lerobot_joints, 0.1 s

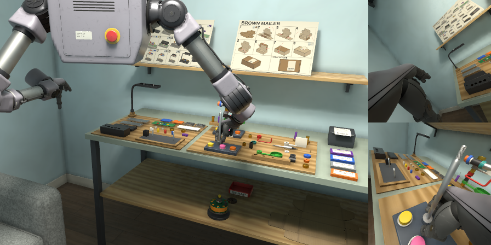R joints -10 40 88 74 -50 -26, 390 -426 829, -9 30 -95, 96 27 -1, 31, tips 15 24 125, 22 69 126, 5 69 125, -11 40 66, -27 38 60. L joints -44 21 136 -17 -27 34, 339 310 1030, 50 0 -86, -86 0 -50, 96, tips 15 12 123, 26 -105 124, 5 -106 125, -16 -106 122, -40 -102 103. Torso joints 651. Base. Camera -1063 -324 1377, 95 5 -30, 6 -100 2
{"right_j1.pos": -10.2, "right_j2.pos": 40.5, "right_j3.pos": 87.6, "right_j4.pos": 74.0, "right_j5.pos": -50.1, "right_j6.pos": -26.5, "right_grip.pos": 32, "right_thumb_x.pos": 14.8, "right_thumb_y.pos": 23.7, "right_thumb_z.pos": 124.6, "right_index_x.pos": 22.4, "right_index_y.pos": 69.1, "right_index_z.pos": 125.7, "right_middle_x.pos": 5.0, "right_middle_y.pos": 69.5, "right_middle_z.pos": 125.3, "right_ring_x.pos": -11.3, "right_ring_y.pos": 39.8, "right_ring_z.pos": 65.7, "right_little_x.pos": -27.1, "right_little_y.pos": 38.0, "right_little_z.pos": 59.5, "left_j1.pos": -44.3, "left_j2.pos": 20.6, "left_j3.pos": 136.4, "left_j4.pos": -16.6, "left_j5.pos": -27.2, "left_j6.pos": 33.9, "left_grip.pos": 100, "left_thumb_x.pos": 15.1, "left_thumb_y.pos": 12.0, "left_thumb_z.pos": 123.1, "left_index_x.pos": 25.9, "left_index_y.pos": -105.5, "left_index_z.pos": 124.4, "left_middle_x.pos": 5.0, "left_middle_y.pos": -106.2, "left_middle_z.pos": 125.3, "left_ring_x.pos": -16.1, "left_ring_y.pos": -106.3, "left_ring_z.pos": 121.7, "left_little_x.pos": -39.7, "left_little_y.pos": -102.1, "left_little_z.pos": 103.2, "t1.pos": 651.1, "forward.pos": 0.0, "left.pos": 0.0, "turn_left.pos": 0.0}

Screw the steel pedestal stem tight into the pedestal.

{"right_j1.pos": 3.6, "right_j2.pos": 38.1, "right_j3.pos": 73.6, "right_j4.pos": 79.9, "right_j5.pos": -73.5, "right_j6.pos": -55.3, "right_grip.pos": 32, "right_thumb_x.pos": 14.9, "right_thumb_y.pos": 23.8, "right_thumb_z.pos": 124.6, "right_index_x.pos": 22.5, "right_index_y.pos": 69.1, "right_index_z.pos": 125.7, "right_middle_x.pos": 5.0, "right_middle_y.pos": 70.2, "right_middle_z.pos": 125.3, "right_ring_x.pos": -11.5, "right_ring_y.pos": 39.6, "right_ring_z.pos": 65.6, "right_little_x.pos": -27.4, "right_little_y.pos": 38.0, "right_little_z.pos": 59.6, "left_j1.pos": -44.3, "left_j2.pos": 20.8, "left_j3.pos": 136.4, "left_j4.pos": -16.8, "left_j5.pos": -27.2, "left_j6.pos": 34.3, "left_grip.pos": 100, "left_thumb_x.pos": 15.0, "left_thumb_y.pos": 12.0, "left_thumb_z.pos": 123.1, "left_index_x.pos": 25.9, "left_index_y.pos": -105.4, "left_index_z.pos": 124.4, "left_middle_x.pos": 5.0, "left_middle_y.pos": -106.2, "left_middle_z.pos": 125.3, "left_ring_x.pos": -16.1, "left_ring_y.pos": -106.3, "left_ring_z.pos": 121.7, "left_little_x.pos": -39.7, "left_little_y.pos": -102.0, "left_little_z.pos": 103.2, "t1.pos": 651.1, "forward.pos": 0.1, "left.pos": -0.1, "turn_left.pos": 0.0}
